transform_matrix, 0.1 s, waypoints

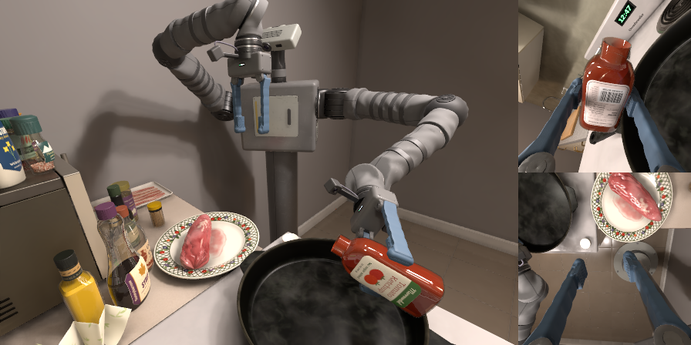R 511 30 311, 14 1 -99, -36 -93 -6, 58. L 763 306 150, 99 0 -10, -10 -37 -93, 64. Camera 1093 221 442, -88 -27 -38, -27 96 -6
right matrix: 0.922 -0.360 0.144 0.511 -0.365 -0.931 0.008 0.030 0.132 -0.060 -0.989 0.311; gripper: 0.058
left matrix: 0.042 -0.096 0.995 0.763 -0.930 -0.367 0.004 0.306 0.364 -0.925 -0.104 0.150; gripper: 0.064

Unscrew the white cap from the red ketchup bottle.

right matrix: 0.908 -0.363 0.209 0.495 -0.371 -0.929 -0.004 -0.009 0.195 -0.074 -0.978 0.389
left matrix: 0.039 -0.086 0.996 0.763 -0.949 -0.314 0.010 0.306 0.312 -0.946 -0.094 0.151; gripper: 0.055
